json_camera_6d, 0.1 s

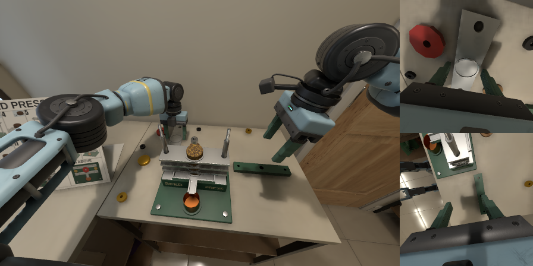R 186 31 337, -17 72 67, 9 -67 74, 68. L -112 16 623, -2 85 53, 99 7 -8, 70. Base. Head 5 42. Camera 450, 0 -74 -67
{"right": {"position": [0.186, 0.031, 0.337], "rotation": [-0.981, -0.189, -0.047, 0.094, -0.669, 0.738], "gripper": 0.068}, "left": {"position": [-0.112, 0.016, 0.623], "rotation": [0.100, -0.529, 0.843, 0.995, 0.067, -0.076], "gripper": 0.070}, "base": [0.000, 0.000, 0.000], "head": [0.088, 0.734]}

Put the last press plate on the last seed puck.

{"right": {"position": [0.186, 0.031, 0.338], "rotation": [-0.981, -0.189, -0.046, 0.094, -0.668, 0.738], "gripper": 0.068}, "left": {"position": [-0.112, 0.021, 0.627], "rotation": [0.101, -0.530, 0.842, 0.995, 0.067, -0.076], "gripper": 0.070}, "base": [0.000, 0.000, 0.000], "head": [0.088, 0.734]}
